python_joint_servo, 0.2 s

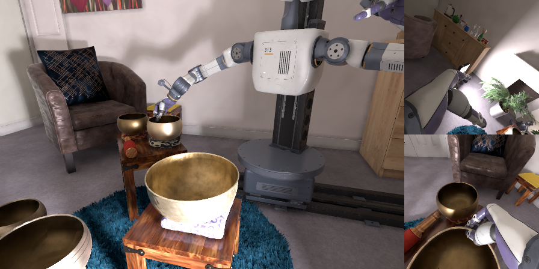R joints -3 69 -14 120 -157 91 -38, 451 -485 451, 47 2 -88, -13 -99 -8, 0, tips 15 40 124, 23 52 126, 4 57 124, -13 54 122, -28 52 110. L joints 5 82 37 141 50 -94 135, 453 406 856, 89 -22 -39, -23 -97 3, 96, tips 15 12 123, 21 -106 124, 4 -106 125, -13 -107 122, -28 -104 102. Torso joints 279. Base. Camera 1132 498 781, -68 -65 -33, -69 72 -1
right.servo_j([-0.060, 1.211, -0.239, 2.102, -2.744, 1.589, -0.664])
right.gripper.move(0.000)
right.move_thumb(0.015, 0.040, 0.124)
right.move_index(0.023, 0.052, 0.126)
right.move_middle(0.004, 0.057, 0.124)
right.move_ring(-0.013, 0.054, 0.122)
right.move_little(-0.028, 0.052, 0.110)
left.servo_j([0.083, 1.437, 0.641, 2.455, 0.871, -1.639, 2.364])
left.gripper.move(0.096)
left.move_thumb(0.015, 0.012, 0.123)
left.move_index(0.021, -0.106, 0.124)
left.move_middle(0.004, -0.106, 0.125)
left.move_ring(-0.013, -0.107, 0.122)
left.move_little(-0.028, -0.104, 0.102)
torso.move(0.279)
base.move(0.000, 0.000, 0.000)

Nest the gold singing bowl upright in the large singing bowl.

right.servo_j([-0.063, 1.215, -0.234, 2.104, -2.739, 1.587, -0.663])
right.move_thumb(0.020, 0.073, 0.106)
right.move_index(0.019, 0.030, 0.114)
right.move_middle(0.004, 0.048, 0.120)
right.move_ring(-0.012, 0.048, 0.119)
left.servo_j([0.083, 1.435, 0.642, 2.455, 0.871, -1.640, 2.362])
